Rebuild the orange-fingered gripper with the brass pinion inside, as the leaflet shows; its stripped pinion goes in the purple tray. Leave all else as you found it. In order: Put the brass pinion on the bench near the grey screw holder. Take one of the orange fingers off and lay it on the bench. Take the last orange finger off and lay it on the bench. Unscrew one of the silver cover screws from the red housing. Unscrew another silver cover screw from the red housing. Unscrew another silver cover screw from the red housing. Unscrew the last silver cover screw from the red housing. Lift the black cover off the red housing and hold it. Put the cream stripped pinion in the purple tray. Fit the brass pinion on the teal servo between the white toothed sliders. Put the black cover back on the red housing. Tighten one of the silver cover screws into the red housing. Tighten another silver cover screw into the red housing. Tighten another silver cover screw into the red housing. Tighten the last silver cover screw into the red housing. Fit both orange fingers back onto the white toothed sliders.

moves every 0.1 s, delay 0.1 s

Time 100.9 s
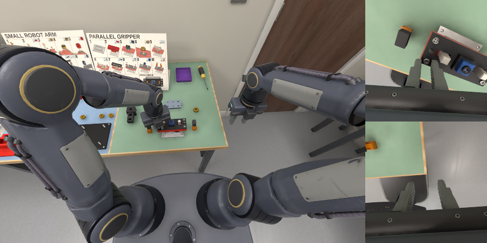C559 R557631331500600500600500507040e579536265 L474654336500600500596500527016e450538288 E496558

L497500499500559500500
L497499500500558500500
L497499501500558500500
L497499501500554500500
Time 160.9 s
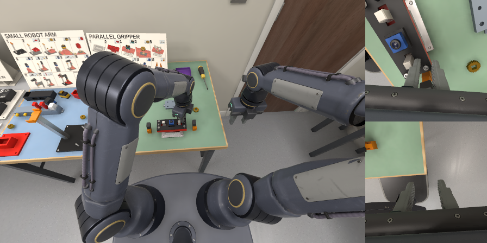C559 R557631331500600500600500507040e579536264 L502655349500600500540500592017e477546294 E496558

L501499500500524500500
L501500501500546500500
L500500502500556500500
L501499501500558500500
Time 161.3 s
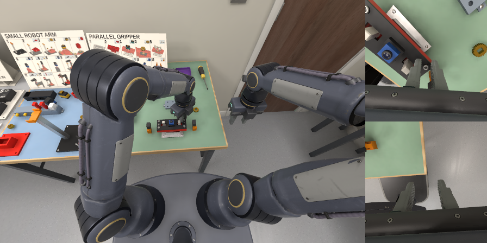C559 R557631331500600500600500507040e579536264 L502655350500600500576500565016e473546296 E496558

L502499500500558500500
L503499499500558500500
L503499499500558500500
L502499499500559500500
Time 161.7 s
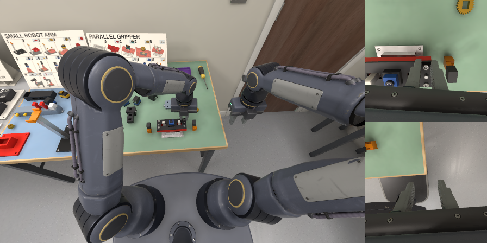C559 R557631330500600500600500507040e579536264 L504655350500600500599500484016e466547301 E496558

L501500498500558500500
L501500497500554500500
L501499498500534500500
L500499498500514500500
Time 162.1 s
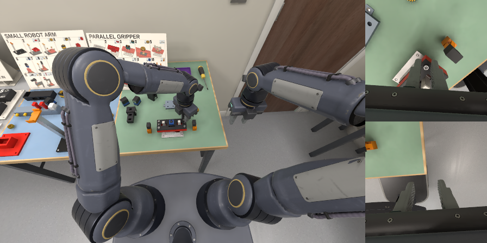C559 R557631330500600500600500507040e579536264 L504655350500600500563500423016e459549306 E496558

hold
hold
L500499500500499500491
hold
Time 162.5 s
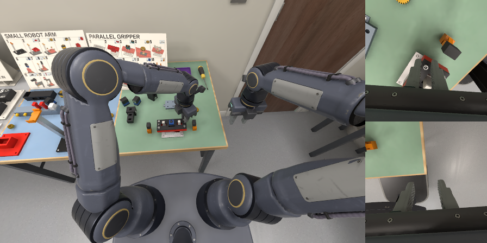C559 R557631330500600500600500507040e579536264 L504655349500600500553500415016e458550306 E496558

hold
hold
hold
L499500499
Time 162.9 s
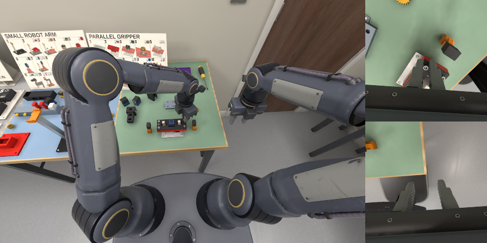C559 R557631330500600500600500507040e579536264 L505655350500600500554500416010e458550306 E496558

L499500499501496500500
L498500500501476500500
L497500501500454500500
L497500501500444500500
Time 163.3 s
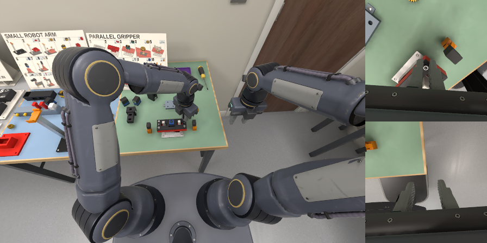C559 R557631330500600500600500507040e579536264 L504655350500600500572500430009e459549305 E496558

L496500500500441500500
L496500499500442500500
L496500499500441500500
L497500498500442500500
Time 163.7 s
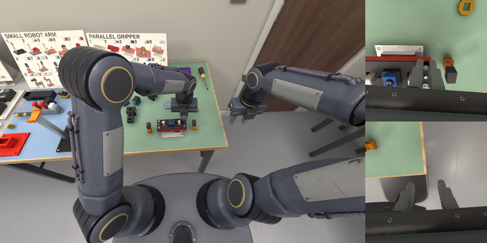C559 R557631330500600500600500507040e579536264 L503654350500600500600500509009e466547301 E496558

L497500498500441500500
L497500497500441500500
L498500497500445501500
L499500498500466501500
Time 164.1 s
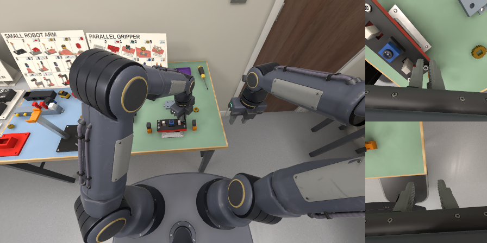C559 R557631331500600500600500507040e579536264 L502654350501600500558500582009e473546296 E496558

L499500499501487500500
hold
hold
L500500499500501500507
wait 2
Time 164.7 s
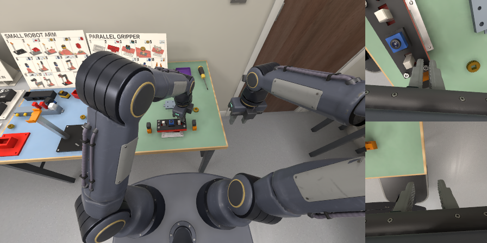C559 R557631331500600500600500507040e579536265 L502654349500600500540500592009e476546294 E496558

hold
hold
hold
L499499500500504500500
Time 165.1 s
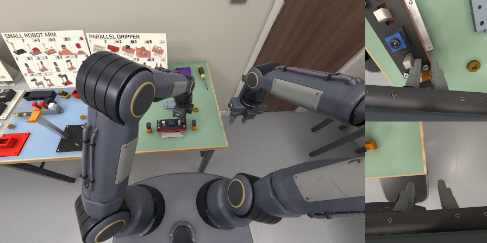C559 R557631331500600500600500507040e579536264 L502655349500600500540500592016e476546294 E496558

L500499500500524500500
L500499501500546500500
L501499501500557500500
L502499501500558500500
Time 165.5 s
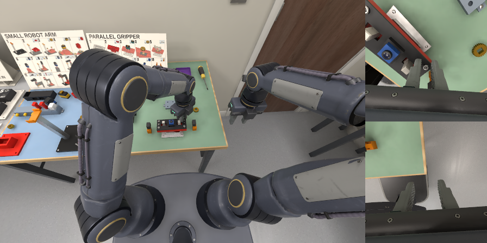C559 R557631331500600500600500507040e579536264 L502655350500600500576500565016e473546296 E496558

L502499500500558500500
L502499500500558500500
L502499499500559500500
L502500498500558500500
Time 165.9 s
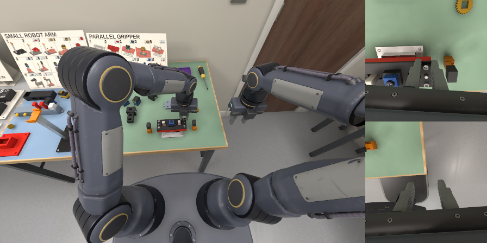C559 R557631330500600500600500507040e579536264 L503654350500600500599500484016e465547302 E496558

L502500498500558500500
L502499497500555500500
L501499498500535500500
L500499498500513500500
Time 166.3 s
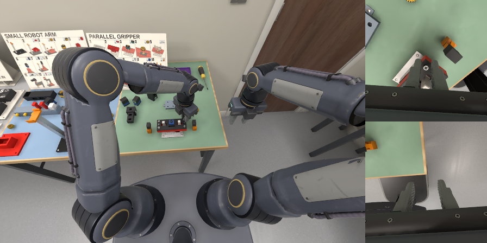C559 R557631330500600500600500507040e579536264 L505654350500600500557500418016e459550306 E496558

hold
hold
L499500500500500500490
hold
hold
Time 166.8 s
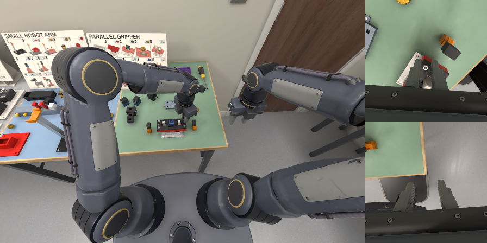C559 R557631330500600500600500507040e579536264 L505654350500600500553500415016e458550307 E496558

hold
hold
hold
L499499499500496500500
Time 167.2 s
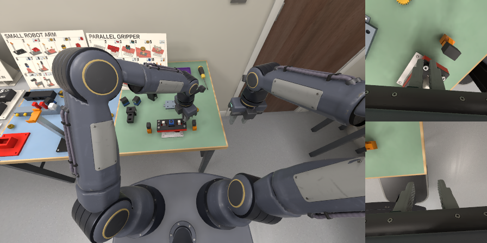C559 R557631330500600500600500507040e579536264 L505655350500600500553500415009e458550307 E496558

L498499500501476500500e509496494
L497499501501454500500
L496499501500443500500
L496499500500442500500
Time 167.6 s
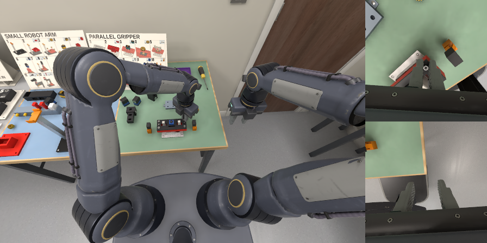C559 R557631330500600500600500507040e579536264 L504655350500600500579500438009e461549304 E496558

L496499499500441500500
L496499499500440500500
L496499498500442500500
L497499498500442500500
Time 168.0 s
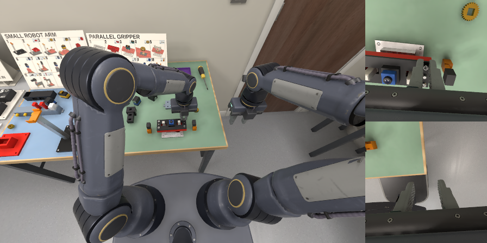C559 R557631330500600500600500507040e579536264 L503655350500600500598500520009e468547300 E496558

L497499497500442500500
L498499497500446500500
L498499498500465500500
L499499499500487500500
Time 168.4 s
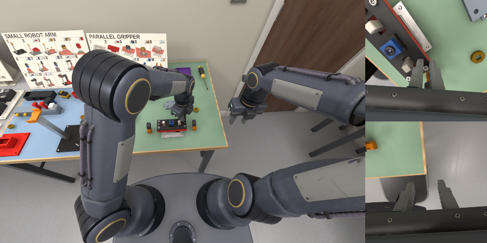C559 R557631330500600500600500507040e579536264 L502655350500600500550500586009e475546295 E496558

hold
hold
L500499500501500501507
hold
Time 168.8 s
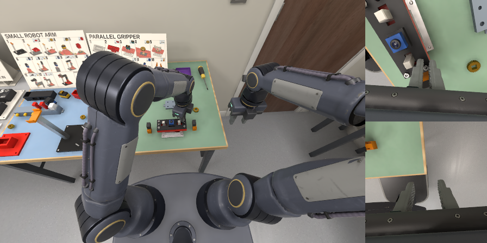C559 R557631331500600500600500507040e579536265 L502655349500600500540500592009e476546294 E496558

hold
hold
hold
L499500498
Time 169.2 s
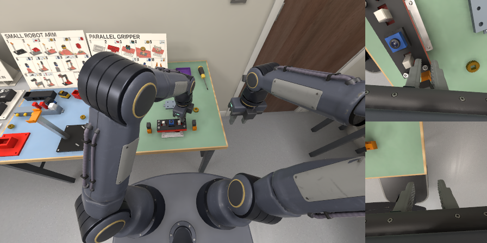C559 R557631331500600500600500507040e579536265 L502654350500600500540500592016e477546294 E496558

L499500498500505500500
L500499500500525500500
L501499501500546500500
L501500501500555500500
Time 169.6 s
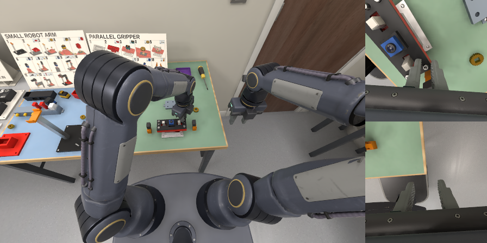C559 R557631331500600500600500507040e579536265 L502655350500600500561500579016e475546295 E496558

L501500501500558500500
L502499500500559500500
L502499500500558500500
L502499499500559500500
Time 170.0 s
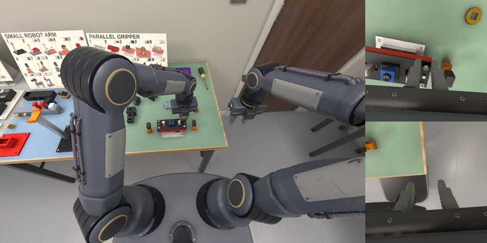C559 R557631330500600500600500507040e579536264 L503655350500600500600500506016e467547300 E496558

L502499498500558500500
L502499497500559500500
L502499498500554500500
L501499499500533500500
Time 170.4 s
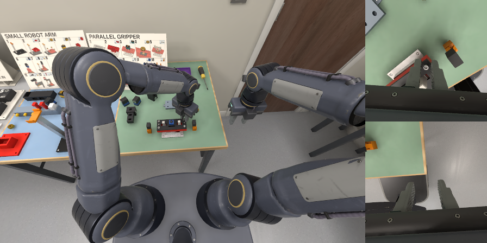C559 R557631330500600500600500507040e579536264 L504655350500600500569500428016e460549305 E496558

L500500499500513500500
hold
hold
L499499499500499500490
hold
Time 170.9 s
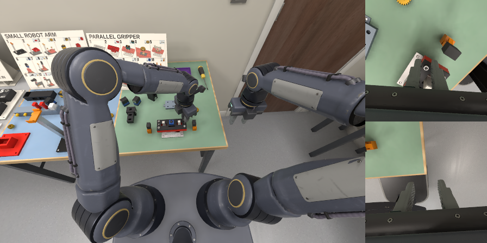C559 R557631330500600500600500507040e579536264 L504655350500600500553500415016e458550306 E496558

hold
hold
L499499500500496500500
L498499500500476500500
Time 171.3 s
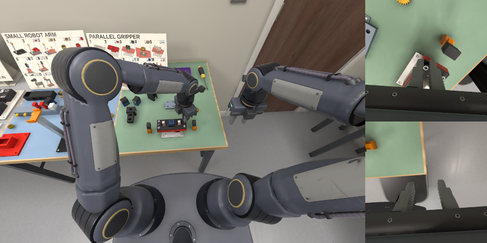C559 R557631330500600500600500507040e579536264 L504655350500600500553500415009e458550306 E496558

L497499501500454500500
L497499501500443500500
L496499500500442500500
L496499500500441500500
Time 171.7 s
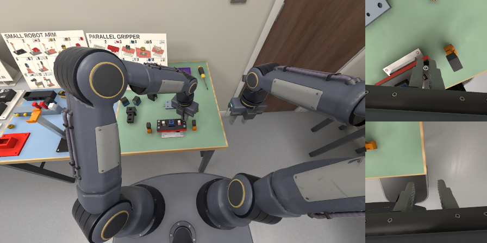C559 R557631330500600500600500507040e579536264 L504655350500600500590500457009e462548304 E496558

L496499499500440500500
L496499498500442501500
L497499498500441501500
L497499497500441500500
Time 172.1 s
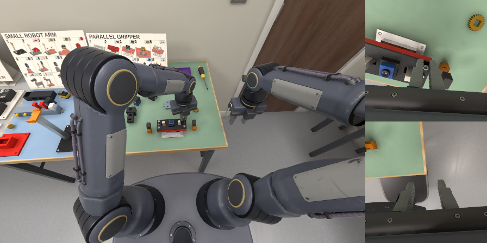C559 R557631330500600500600500507040e579536264 L503655350500600500592500540009e469547299 E496558

L497499497501445500500e521499486
L498499498501466500500
L499499499500487501500
hold
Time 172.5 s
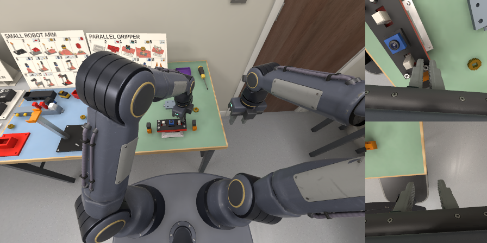C559 R557631330500600500600500507040e579536264 L502654349500600500542500591009e476546294 E496558

hold
L499499499501501500507
hold
hold
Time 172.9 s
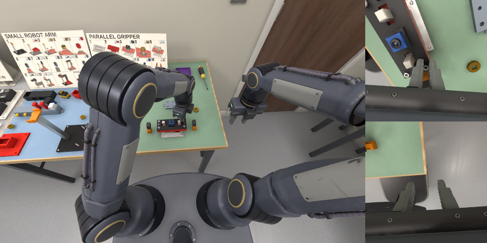C559 R557631331500600500600500507040e579536265 L502654349500600500540500592009e477546294 E496558

hold
hold
hold
L500500499500504499500
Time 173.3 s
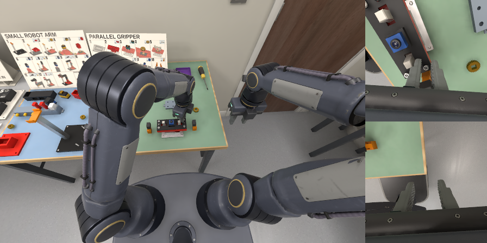C559 R557631331500600500600500507040e579536264 L502654349500600500540500592016e477546294 E496558

L500500500500524500500
L501499501500545500500
L501499502500556500500
L501499501500558500500
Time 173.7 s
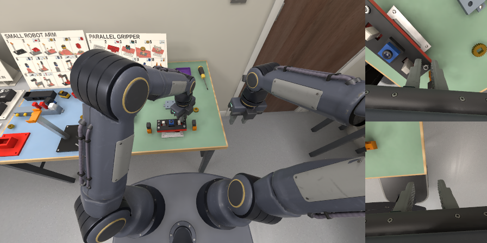C559 R557631331500600500600500507040e579536264 L502654350500600500575500566016e473546296 E496558

L502499500500560500500
L503499500500559500500
L503500499500558500500
L502500498500558500500
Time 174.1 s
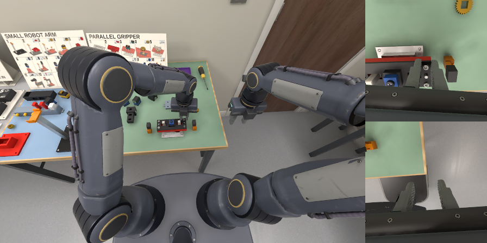C559 R557631330500600500600500507040e579536264 L504654350500600500599500484016e466547301 E496558

L501499497500558500500
L501499497500554500500
L501499498500534500500
L500500499500512500500
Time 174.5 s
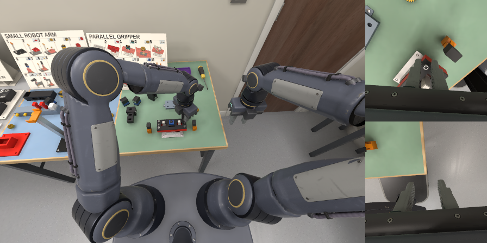C559 R557631330500600500600500507040e579536264 L504654349500600500557500418016e459549306 E496558

hold
hold
L499499499500499500490
hold
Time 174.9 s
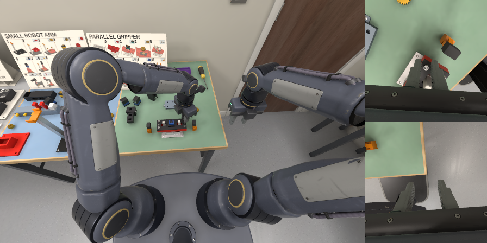C559 R557631330500600500600500507040e579536264 L504655350500600500553500415016e458550306 E496558

L500499499
hold
hold
hold
L499499500500496500500
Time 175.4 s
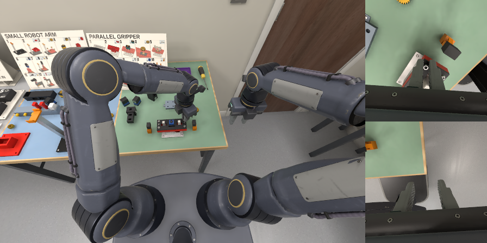C559 R557631330500600500600500507040e579536264 L504654349500600500554500416009e458550306 E496558

L499499500500476500500
L498499501500455500500
L497499501501443500500
L497499501501441500500
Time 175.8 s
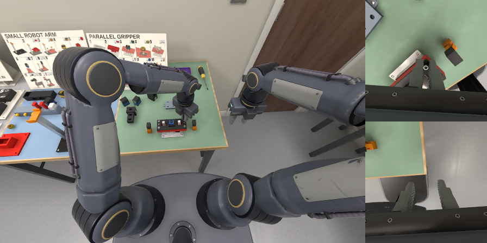C559 R557631330500600500600500507040e579536264 L504654350500600499578500438009e461549305 E496558

L497499500500442500500
L496499499500442500500
L496499499501442500500
L497499498501441500500
